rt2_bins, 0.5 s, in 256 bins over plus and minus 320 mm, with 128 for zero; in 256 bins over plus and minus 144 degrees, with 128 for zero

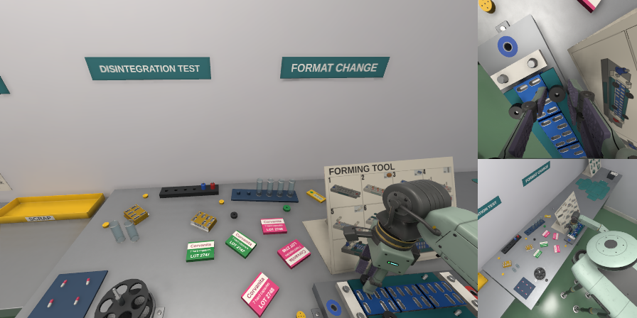R 549 -252 66, 0 0 -100, 97 -23 0, 33. Base. Camera 245 15 539, 86 14 -49, 16 -99 0

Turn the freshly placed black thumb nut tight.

0 128 128 128 128 128 185 184 128 128 128
